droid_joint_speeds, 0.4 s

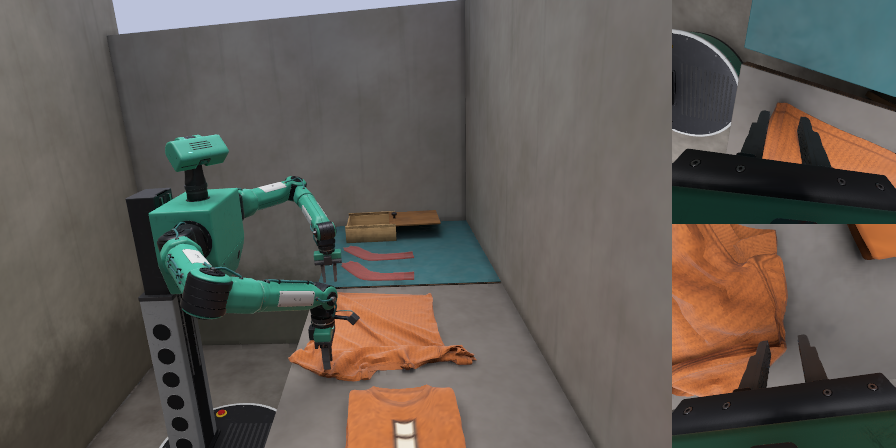R joints 97 61 -118 115 82 -68 56, 497 -325 62, 1 0 -100, -2 -100 0, 33. L joints 89 63 -111 126 -104 73 -18, 442 286 63, 1 0 -100, 99 11 1, 34. Torso joints 637. Base. Camera 692 -1558 840, -11 95 -28, 99 9 -8

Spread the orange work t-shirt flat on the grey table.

[0.12, -0.14, 0.11, -0.25, 0.13, -0.05, -0.13, 0.66, 0.12, -0.21, 0.18, -0.31, 0.17, 0.08, -0.22, 0.65, 0.003, 0.000, 0.000, 0.000]
